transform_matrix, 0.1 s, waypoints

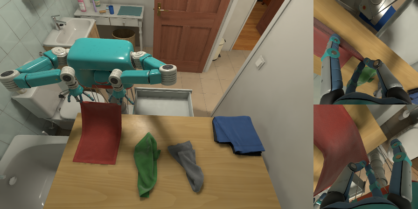R 305 -107 1047, 11 2 -99, -99 -12 -11, 0, tips 0 -7 125, 75 0 122, 0 6 128, -75 0 122. L 304 156 1047, 10 -1 -99, -99 11 -10, 0, tips 0 2 123, 77 0 122, 0 -10 123, -83 0 119. Base. Camera 883 376 1881, -57 2 -82, -3 100 4
right matrix: 0.126 -0.986 0.111 0.305 -0.992 -0.125 0.015 -0.107 -0.001 -0.112 -0.994 1.047; gripper: 0.000; thumb: 0.000 -0.007 0.125; index: 0.075 0.000 0.122; middle: 0.000 0.006 0.128; ring: -0.075 0.000 0.122
left matrix: -0.109 -0.989 0.103 0.304 -0.994 0.108 -0.013 0.156 0.002 -0.104 -0.995 1.047; gripper: 0.000; thumb: 0.000 0.002 0.123; index: 0.077 0.000 0.122; middle: 0.000 -0.010 0.123; ring: -0.083 0.000 0.119
base: 0.000 0.000 0.000

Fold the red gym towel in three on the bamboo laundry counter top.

right matrix: 0.097 -0.990 0.106 0.305 -0.995 -0.096 0.011 -0.107 -0.001 -0.106 -0.994 1.058; thumb: 0.000 0.017 0.108; middle: 0.000 -0.031 0.100
left matrix: -0.090 -0.991 0.103 0.304 -0.996 0.089 -0.011 0.156 0.002 -0.103 -0.995 1.060; thumb: 0.000 -0.020 0.106; index: 0.077 0.000 0.121; middle: 0.000 0.021 0.099; ring: -0.085 0.000 0.117
